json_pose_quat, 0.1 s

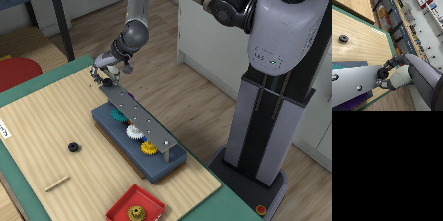R 411 -370 1013, 0 0 -100, 42 -91 0, 36, tips 13 15 104, 20 64 105, 5 64 105, -8 34 54. Base. Camera 928 239 1730, -54 -40 -74, -60 80 1
{"arm": {"position": [0.411, -0.370, 1.013], "rotation": [0.001, 0.977, 0.215, -0.001], "gripper": 0.036, "thumb": [0.013, 0.015, 0.104], "index": [0.020, 0.064, 0.105], "middle": [0.005, 0.064, 0.105], "ring": [-0.008, 0.034, 0.054]}, "base": [0.000, 0.000, 0.000]}

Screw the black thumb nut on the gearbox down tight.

{"arm": {"position": [0.411, -0.369, 1.012], "rotation": [0.001, 0.949, 0.315, -0.001], "ring": [-0.008, 0.034, 0.056]}}
